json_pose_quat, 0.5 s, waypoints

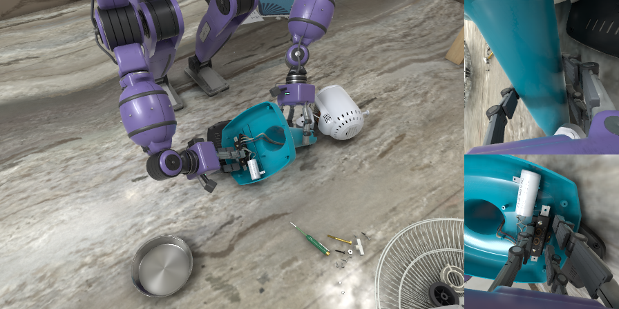R 450 -46 64, -5 86 -51, -48 -47 -74, 26. L 492 149 70, 59 -38 -71, -81 -26 -53, 68. Camera 931 -348 778, -54 33 -78, 53 85 -1
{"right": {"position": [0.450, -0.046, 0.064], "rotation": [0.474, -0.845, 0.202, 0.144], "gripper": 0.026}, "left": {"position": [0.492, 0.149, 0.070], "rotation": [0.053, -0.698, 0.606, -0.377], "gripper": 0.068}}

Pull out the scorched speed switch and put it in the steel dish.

{"right": {"position": [0.449, -0.040, 0.061], "rotation": [0.473, -0.845, 0.202, 0.144], "gripper": 0.009}, "left": {"position": [0.492, 0.150, 0.070], "rotation": [0.059, -0.697, 0.609, -0.374], "gripper": 0.050}}
